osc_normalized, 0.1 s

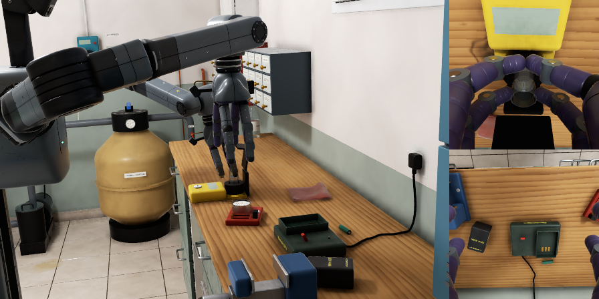R 547 -286 292, 0 0 -100, 0 100 0, 151, tips 22 -87 176, 22 87 176, -22 87 176, -22 -87 176. L 619 226 85, 22 0 -98, 3 100 0, 0, tips 22 10 173, 22 -8 171, -22 -22 176, -22 23 176. Camera 322 -1485 578, 16 96 -23, 98 -18 -5

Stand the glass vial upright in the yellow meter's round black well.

[0.000, 0.000, 0.000, 0.000, 0.000, 0.000, -1.00, 0.000, 0.000, 0.000, 0.000, 0.000, 0.000, 0.000, 0.000, 0.000, 0.000, 0.000, 0.000, 0.003, 0.001, -0.013, 0.000, 0.000, 0.000, 1.00, 0.000, 0.000, 0.000, 0.000, 0.000, 0.000, 0.000, 0.000, 0.000, 0.000, 0.000, 0.000]
